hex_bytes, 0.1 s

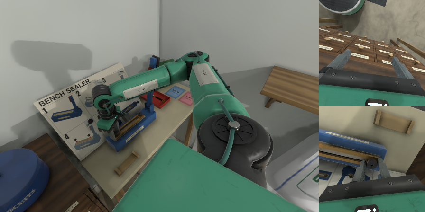R -196 542 403, 1 100 0, -25 0 -97, 33. L -510 481 -245, 0 100 0, -56 0 -83, 110. Base. Head -56 43. Camera 629, 1 68 73, 100 -1 0

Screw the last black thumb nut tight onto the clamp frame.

8008087FA8047FB712D3F800800800800800800000800800800800800
